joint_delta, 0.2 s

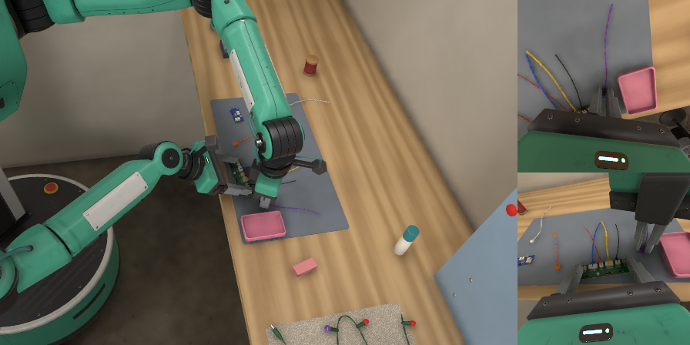R joints 73 -2 -90 83 -149 44 53, 613 292 16, 52 66 -54, 78 -62 0, 85. L joints 102 35 -117 76 -74 74 52, 701 269 15, -1 -1 -100, 29 -96 1, 9. Torso joints 502. Camera 921 -278 870, -25 56 -79, 84 53 10

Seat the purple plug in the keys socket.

R499497495491509500496500 L504504500501502504501498
